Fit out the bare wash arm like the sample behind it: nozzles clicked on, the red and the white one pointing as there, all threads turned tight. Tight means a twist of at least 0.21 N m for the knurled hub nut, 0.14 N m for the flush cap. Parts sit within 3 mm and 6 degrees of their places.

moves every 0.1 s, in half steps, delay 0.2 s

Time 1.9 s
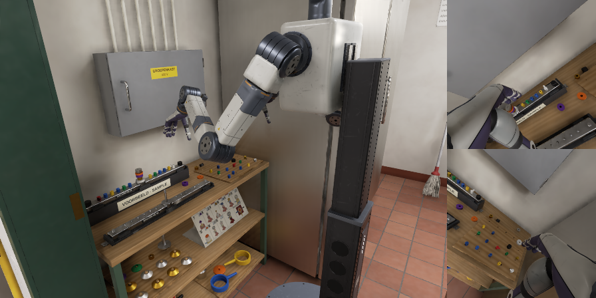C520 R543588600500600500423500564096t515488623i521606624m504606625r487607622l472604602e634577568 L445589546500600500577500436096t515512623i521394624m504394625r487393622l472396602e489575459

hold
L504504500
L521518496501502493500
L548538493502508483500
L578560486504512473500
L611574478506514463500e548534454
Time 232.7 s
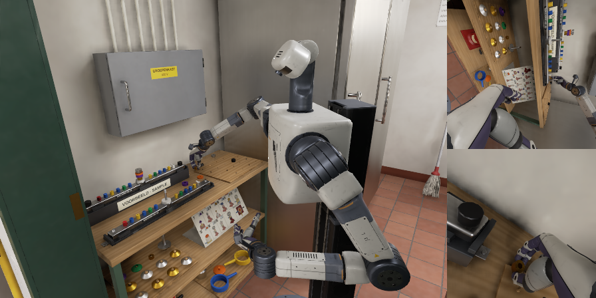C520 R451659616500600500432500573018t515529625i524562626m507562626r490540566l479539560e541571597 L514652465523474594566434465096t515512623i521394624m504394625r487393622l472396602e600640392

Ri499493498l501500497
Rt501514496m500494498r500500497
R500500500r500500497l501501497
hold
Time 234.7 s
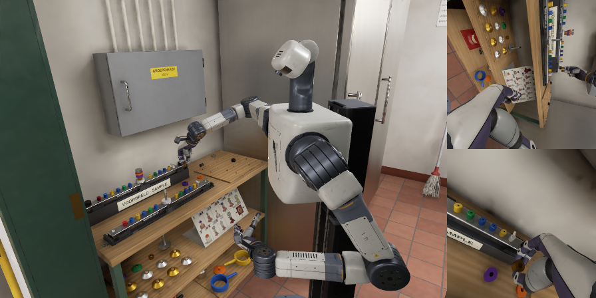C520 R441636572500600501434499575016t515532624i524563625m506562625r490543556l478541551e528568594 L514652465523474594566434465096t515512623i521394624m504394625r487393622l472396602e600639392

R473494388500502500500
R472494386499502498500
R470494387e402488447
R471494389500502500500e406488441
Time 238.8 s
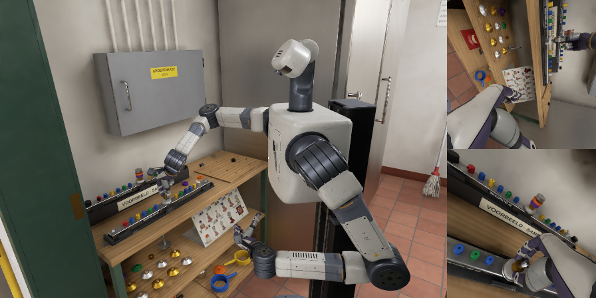C520 R427648514500600500438500578015t515531624i524562625m506562625r490543556l478541551e480572563 L514652465523474594566434465096t515512623i521394624m504394625r487393622l472396602e600639392

R500510500e495498496 Le500502500
hold
hold
hold
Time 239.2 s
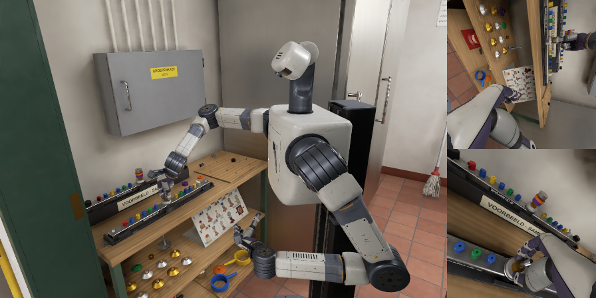C520 R427650514500600500438500578015t514531624i524562625m506562625r490543556l478541551e480572563 L514652465523474594566434465096t515512623i521394624m504394625r487393622l472396602e600639392

hold
Rt501510497i499494498m500496498
Rt500503499i500498499m500498499
Rt500499500i500501500m500501500
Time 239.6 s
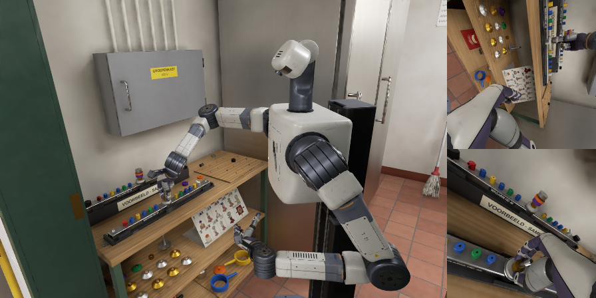C520 R427650514500600500438500578016t514531624i524562625m506562625r490543556l478541551e480572563 L514652465523474594566434465096t515512623i521394624m504394625r487393622l472396602e600639392

Rt500497500i500503500m500503500
Rt500496500i500505500m500505500
Rt501484500i500517500m500517500r500500503l500500503
Rr500499504l500499503
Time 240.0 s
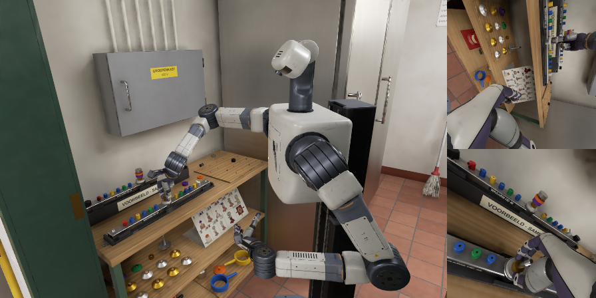C520 R427650514500600500438500578022t514528624i524565625m506565625r490543556l478541551e480572563 L514652465523474594566434465096t515512623i521394624m504394625r487393622l472396602e600639392

Rr500498507l501498506
Rl500499503
Rt500499500r500501503l500500503
Rr500500502l500500502
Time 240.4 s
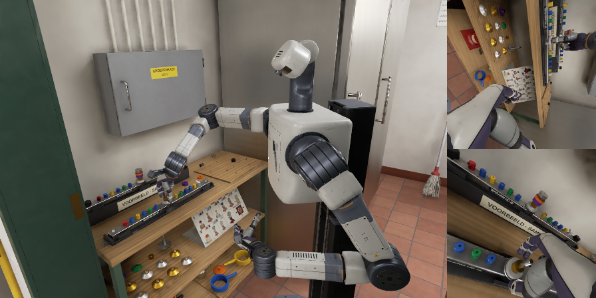C520 R427650514500600500438500578051t515513624i524581625m506580625r490541563l478540556e480572563 L514652465523474594566434465096t515512623i521394624m504394625r487393622l472396602e600639392

Rr500500502
R500498500
R500490500r500499501l501500501
R502482504
R505478522500506500500
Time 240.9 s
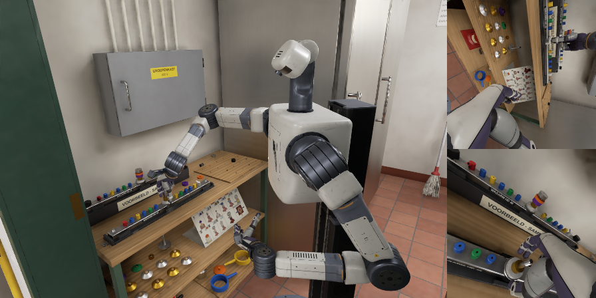C520 R427649514500600500438500578052t515513624i524581625m506580625r490541565l478540558e480572563 L514652465523474594566434465096t515512623i521394624m504394625r487393622l472396602e600639392

R509480547500512500500l500499501
R517486579500520500500
R522492603500526500500
R525500613500530500500
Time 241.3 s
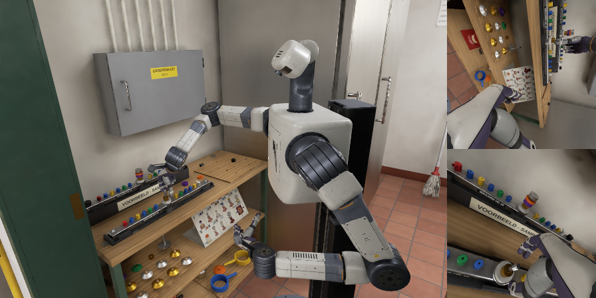C520 R429645523500600500444500583052t515513624i524581625m506580625r490540566l479539560e485570569 L514652465523474594566434465096t515512623i521394624m504394625r487393622l472396602e600639392

R525504613502530499500
R524504614502530499500
R524504614500528500500
R524504614500528500500
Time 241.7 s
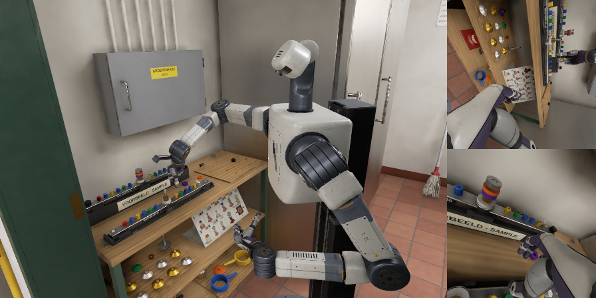C520 R434645547500600500463500593052t515513624i524581625m506580625r490540566l479539560e497570580 L514652465523474594566434466096t515512623i521394624m504394625r487393622l472396602e600639392

R524506610500528500500e553494533
R518510581500522500500
R512518553502514499500
R505534527502508499500
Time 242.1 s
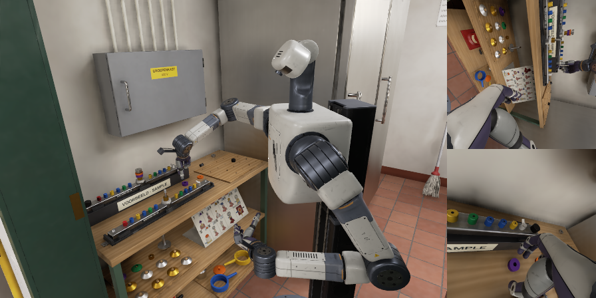C520 R439647568500600500481500598052t515513624i524581625m506580625r490540566l479539560e508569587 L514652465523475594566434466096t515512623i521394624m504394625r487393622l472396602e600639392

R501544515
R501536506
R501522502
hold
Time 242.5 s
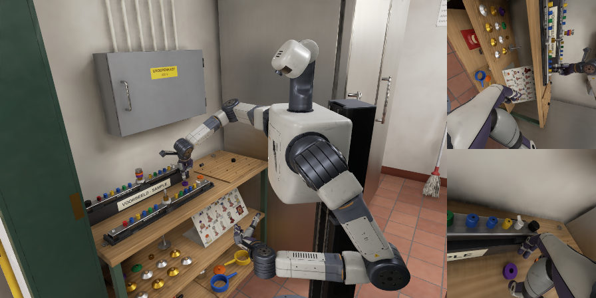C520 R440654572500600500485500599051t515513624i524579625m506580625r490540566l479539560e508571587 L514652465523474594566434465096t515512623i521394624m504394625r487393622l472396602e600639392

hold
hold
R497520499t500505500i500496500m500496500
R497536499
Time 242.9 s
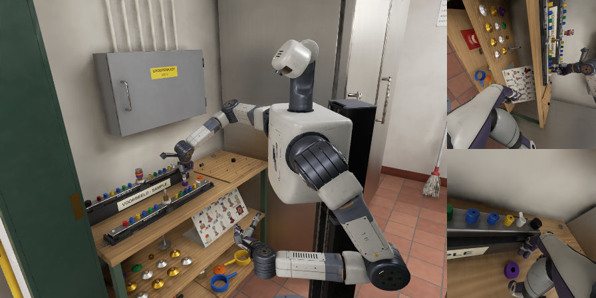C520 R440655572500600501485500599051t515513624i524579625m506580625r490540566l479539560e507572587 L514652465523474594566434465096t515512623i521394624m504394625r487393622l472396602e600639392

R497536499t500505500i500495500m500496500
R498524501t500504500i501496500m500496500
R498514501t500504500i501496500m500496500
Rt500504500i500496500m500496500
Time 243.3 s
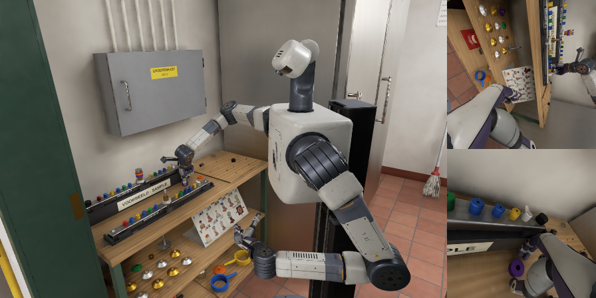C520 R440661572500600501485499599040t515519624i523572625m506575625r490540566l479539560e505574585 L514652465523474594566434465096t515512623i521394624m504394625r487393622l472396602e600639392

Rt500504500i500496500m500496500
Rt500504500i500496500m500496500
Rt500504500i500496500m500496500
Rt500504500i500496500m500496500
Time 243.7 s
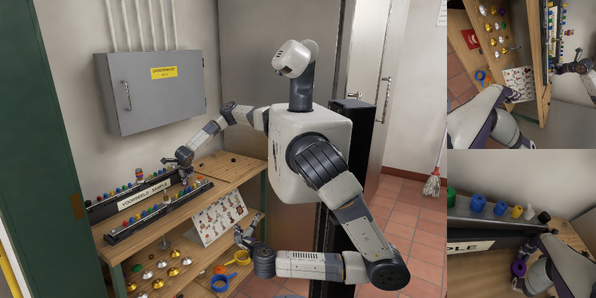C520 R439662572500600500484500599030t515523624i524567625m506570625r490540566l479539560e505574585 L514652465523474594566434465096t515512623i521394624m504394625r487393622l472396602e600639392

Rt499500500i500501500m500496500
Rt500502500i500499500m500499500
R500502500t500507498i500498499m500499499r500500499l500501499
Rt501511498i499496499m500498499r500500497l501500497
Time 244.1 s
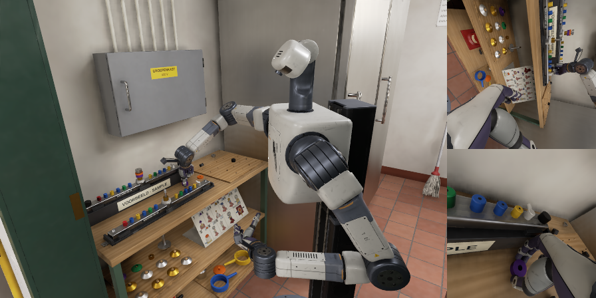C520 R440662572500600500484500599027t515524625i524566625m506567625r490540565l478539560e505574585 L514652465523474594566434465096t515512623i521394624m504394625r487393622l472396602e600639392

Rt501508498l501500497
Rm500496499r500500497l501500497
Rt500507499r500500497l501500497
R500494500i500496499r500500497
R500484500r500500497l500500498
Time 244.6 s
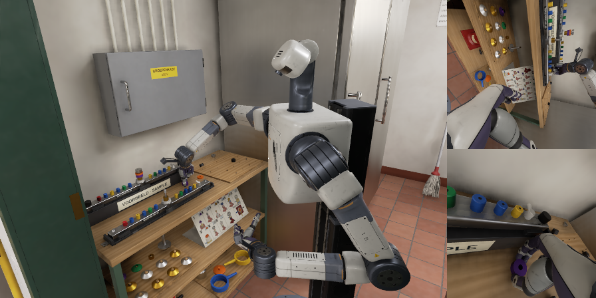C520 R440662572500600500484500599026t515525624i523566625m506567625r490540562l479539556e505574585 L514652465523474594566434465096t515512623i521394624m504394625r487393622l472396602e600639392

R499468494t500508498l500501498
R495456482r500501498
R490448455l500501498
R481448424r500501498
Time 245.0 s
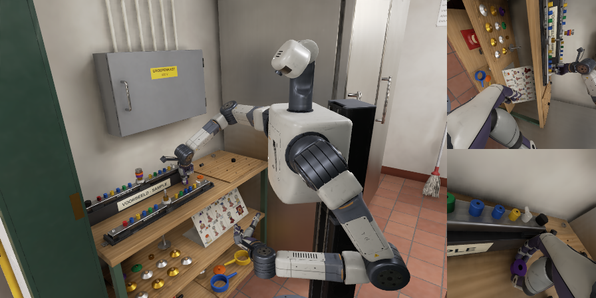C520 R439658571500600500485500599026t515526624i524565625m506567625r490540559l479540553e506572586 L514652465523474594566434465096t515512623i521394624m504394625r487393622l472396602e600639392

R478452401i499496499m500495498r499501499l500501499e443484464
R475454396t501509498r499501499l500501499
R476456393500498500500i499495499r499501499
R477458395r500501499
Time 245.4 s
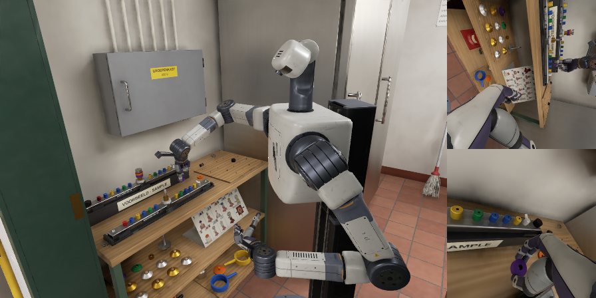C520 R436647555500600500484500599026t515525624i524565625m506567625r490541557l479541552e496569580 L514652465523474594566434465096t515512623i521394624m504394625r487393622l472396602e600639392

R476460398t500510498r500502499
R475460396
R478466401
R481476415e451474437 Le500502500
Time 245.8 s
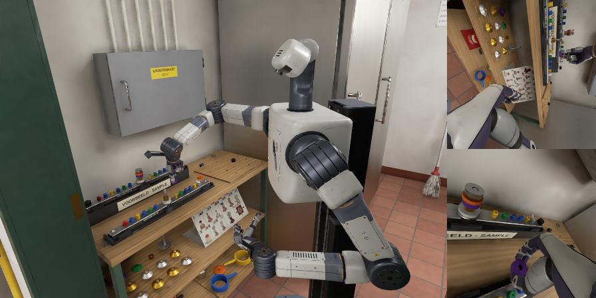C520 R431638534500600500484500599025t515525624i524565625m506567625r490543556l478541551e484568568 L514652465523474594566434465096t515512623i521394624m504394625r487393622l472396602e600639392

R484488436500498500500e463468447
R488494452e474472459
R493498470e483488473
Re494490489
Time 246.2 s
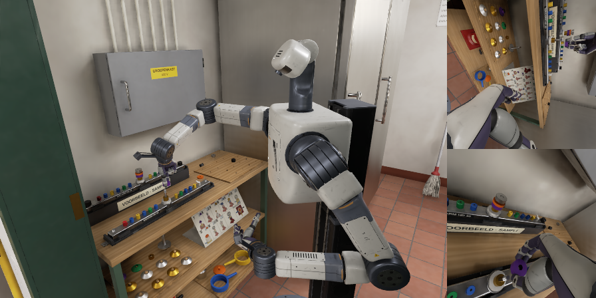C520 R427634517500600501483499599025t515526624i524565625m506567625r490543556l478541551e475563556 L514653465523474594566434465096t515512623i521394624m504394625r487393622l472396602e600640392

hold
hold
hold
hold
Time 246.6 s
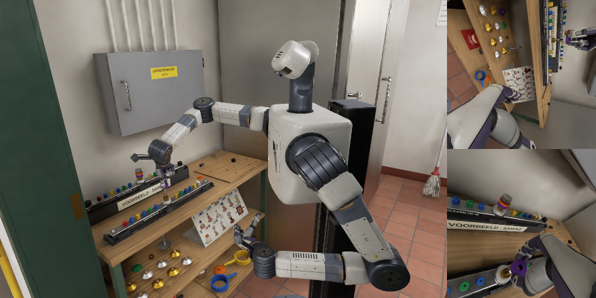C520 R427634515500600500483500599025t515526624i524565625m506567625r490543556l478541551e474562555 L514652465523474594566434465096t515512623i521394624m504394625r487393622l472396602e600640392

R502506499
R501510497
R501512497
R500512500
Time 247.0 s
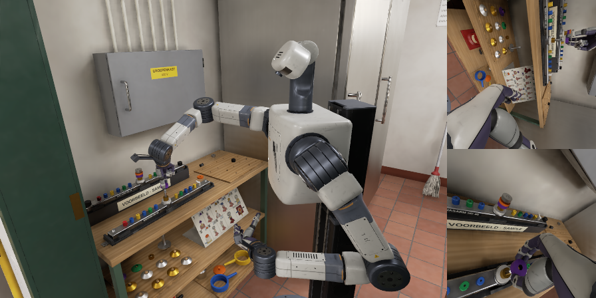C520 R427635514500600500483500598025t515526624i524565625m506567625r490543556l478541551e474562554 L514652465523474594566434465096t515512623i521394624m504394625r487393622l472396602e600640392

R500512500
R500512500
R500512500
R500512500
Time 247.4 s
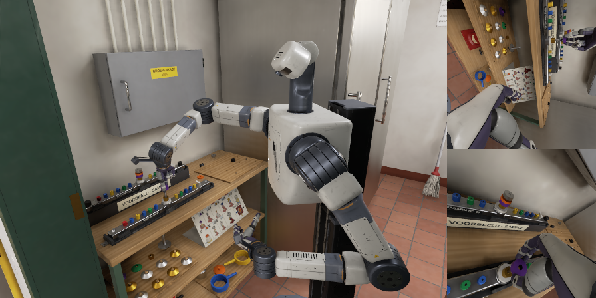C520 R427637514500600500483500599025t515526624i524565625m506567625r490543556l478541551e474564554 L514652465523474594566434465096t515512623i521394624m504394625r487393622l472396602e600640392

R500512500
R500510500
R500510500
R500512500
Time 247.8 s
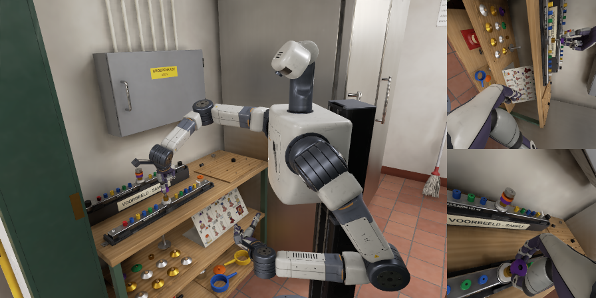C520 R427640514500600500483500599025t515526624i524565625m506567625r490543556l478541551e474565554 L514652465523474594566434465096t515512623i521394624m504394625r487393622l472396602e600640392

R500512500
R500512500
R500514500
R500514500
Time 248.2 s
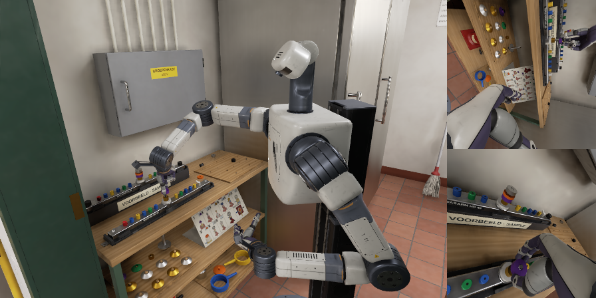C520 R427642514500600500483500599025t515526624i524565625m506567625r490543556l478541551e474566553 L514652465523474594566434465096t515512623i521394624m504394625r487393622l472396602e600640392

R500512500
R500510500
R500510500
R500512500
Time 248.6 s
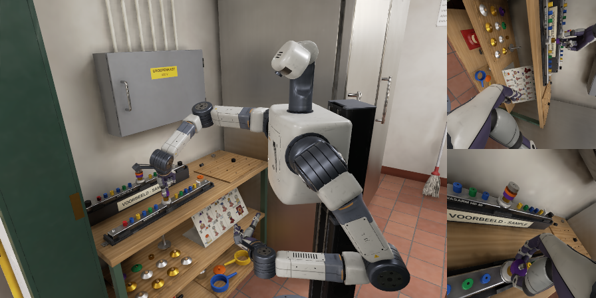C520 R427644514500600501483499598025t515526624i524565625m506567625r490543556l478541551e473567553 L514652465523474594566434465096t515512623i521394624m504394625r487393622l472396602e600640392

R500510500
hold
hold
Rt501508498i500497499m500496499
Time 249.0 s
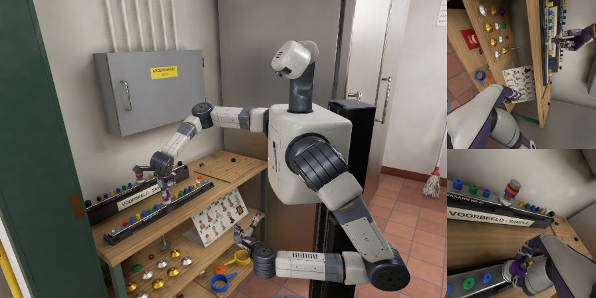C520 R427646514500600500483500598025t515526624i524565625m506567625r490543556l478541551e473568553 L514652465523474594566434465096t515512623i521394624m504394625r487393622l472396602e600640392

Rt500503500i500499500m500498500
Rt500499500i500501500m500501500
Rt500497500i500503500m500503500
Rt500495500i500505500m500505500
Rt500485500i500517500m500515500r500499502l501498502
Ri500516500m500514500r500498506l500498505
Rr500499504l500498505
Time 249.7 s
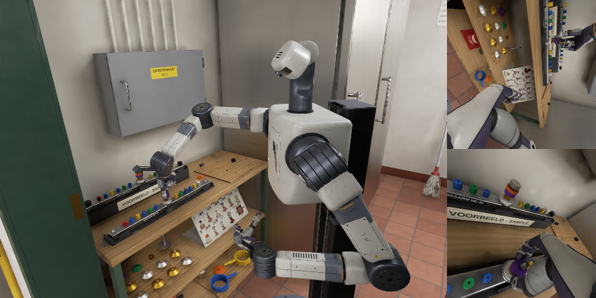C520 R427646514500600500483500598040t515519625i524573625m507575625r490543556l479541551e473568553 L514652465523474594566434465096t515512623i521394624m504394625r487393622l472396602e600640392

Rt500497500r500497504
Rr500498504l501500502
Rl501500502
hold
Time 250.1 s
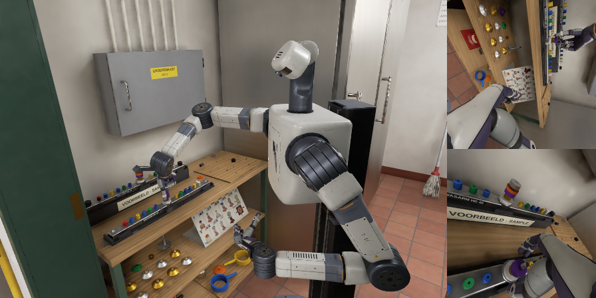C520 R427646514500600500483500598060t515509625i524584625m507584625r490539563l478539556e473568553 L514652465523474594566434465096t515512623i521394624m504394625r487393622l472396602e600640392

R500498500r500501501l500500502
R500490500r500501501
R500480500r500501501
R500466500r500500501
R500452500r500500501
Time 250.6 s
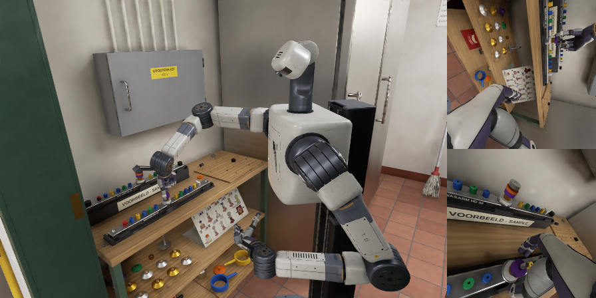C520 R427645514500600501483500599060t515509625i524584625m507584625r490540565l478539559e473567553 L514652465523474594566434465096t515512623i521394624m504394625r487393622l472396602e600640392

R500450500
R500458500
R500476500
hold
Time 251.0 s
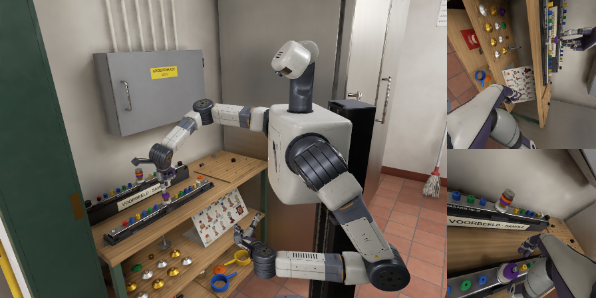C520 R427636514500600500483500598060t515509625i524584625m507584625r490540566l478539559e474563555 L514652465523474594566434465096t515512623i521394624m504394625r487393622l472396602e600640392

hold
R500500500
Rt500498500i499503501m499496499
Rt500492500i497510501m498483491
Rt500485500i494516500m499464471
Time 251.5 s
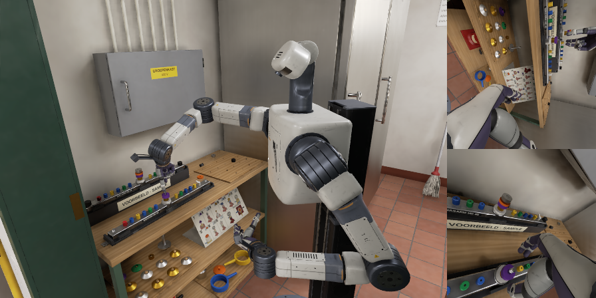C520 R427634514500600500483500598060t515509625i524584625m507584625r490540566l478539559e474562555 L514652465523474594566434465096t515512623i521394624m504394625r487393622l472396602e600640392

Rt500482499i493517498m500468460
Rt500486498i494511497m502480462
hold
Rm501498491
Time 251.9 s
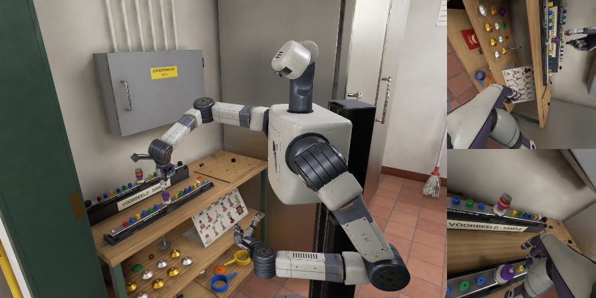C520 R427634514500600500483500598068t515492624i517604625m505547589r490540566l478539559e474562555 L514652465523474594566434465096t515512623i521394624m504394625r487393622l472396602e600640392

hold
R501500502t500504501i500496501
R505500513t500512502i500488501
R512502528t500514501
